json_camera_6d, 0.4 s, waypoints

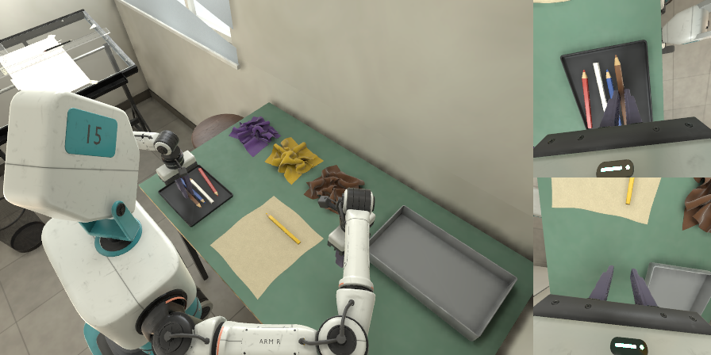R 223 223 964, 7 65 76, 73 -55 40, 40. L -293 57 1272, 8 64 76, -75 55 -38, 12. Base. Camera 1025, -7 -65 -76
{"right": {"position": [0.223, 0.223, 0.964], "rotation": [-0.679, -0.524, 0.514, 0.730, -0.553, 0.402], "gripper": 0.040}, "left": {"position": [-0.293, 0.057, 1.272], "rotation": [0.661, 0.535, -0.525, -0.746, 0.545, -0.383], "gripper": 0.012}, "base": [0.000, 0.000, 0.000]}

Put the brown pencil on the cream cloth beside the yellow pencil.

{"right": {"position": [0.224, 0.223, 0.964], "rotation": [-0.679, -0.524, 0.514, 0.730, -0.552, 0.402], "gripper": 0.040}, "left": {"position": [-0.166, 0.074, 1.202], "rotation": [0.662, 0.536, -0.524, -0.746, 0.542, -0.388], "gripper": 0.010}, "base": [0.000, 0.000, 0.000]}
